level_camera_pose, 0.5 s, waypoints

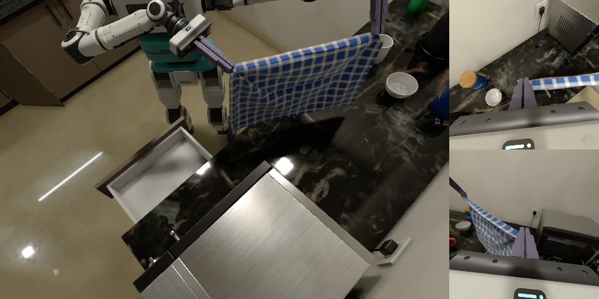R -40 603 560, 75 28 -60, -63 0 -78, 2. L 387 601 663, 14 83 -54, -97 0 -26, 2. Camera 1900, -8 89 44, 100 9 0
R490651390575528440437500422002 L597650416514583446403500474002

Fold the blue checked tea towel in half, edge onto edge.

R490651390575528440437500422000 L597650416514583446403500474000
